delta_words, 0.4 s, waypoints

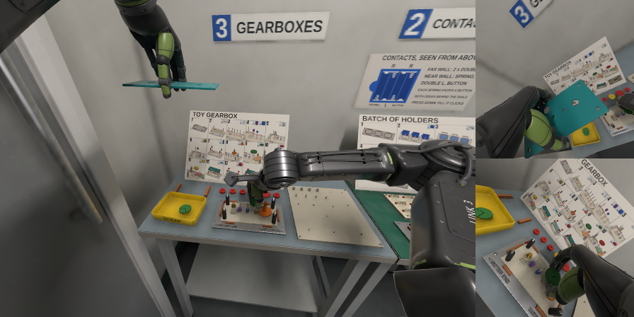R 56 386 403, 1 100 3, -19 -3 98, 31, tips 15 23 124, 24 69 125, 6 71 125, -10 42 56, -22 42 51. L -138 51 400, 0 100 -1, 0 -1 -100, 76, tips 15 -2 125, 21 -93 126, 4 -93 125, -12 -92 121, -27 -94 107. Base. Camera 445, 0 50 87, 100 0 0

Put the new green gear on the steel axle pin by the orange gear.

R down 2 tipaway 0 close 15t502520495i499490497m500490497r500500500l501499501 L right 0 close 15t499486500i500509501m500500500r500503500l499497499 B500500500
